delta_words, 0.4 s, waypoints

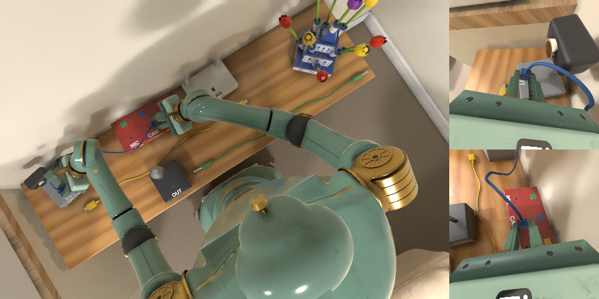R -212 1127 186, -71 70 -11, -42 -29 86, 19. L -498 1129 -28, -57 64 -51, -43 29 86, 19. Base. Camera 1227, 0 100 9, 100 0 0

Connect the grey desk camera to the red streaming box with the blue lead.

R left 15 down 3 near 9 tipnear 11 ccw 4 tipright 4 close 19 L left 4 down 2 near 3 tipaway 10 ccw 12 tipleft 8 close 19 B500500500
